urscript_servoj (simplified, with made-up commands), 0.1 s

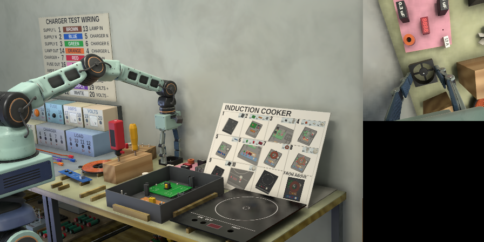R joints -11 74 -28 45 30 66 78, 710 8 30, 0 0 -100, -100 -3 0, 69. Torso joints 379. Base. Camera -722 -1424 613, 71 67 -21, 68 -73 -7
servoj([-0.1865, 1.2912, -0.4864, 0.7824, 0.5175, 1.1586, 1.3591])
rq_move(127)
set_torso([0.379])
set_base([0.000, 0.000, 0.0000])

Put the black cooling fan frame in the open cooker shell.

servoj([-0.1883, 1.2807, -0.4875, 0.7892, 0.5157, 1.1621, 1.3582])
rq_move(136)
set_base([0.000, 0.000, -0.0002])
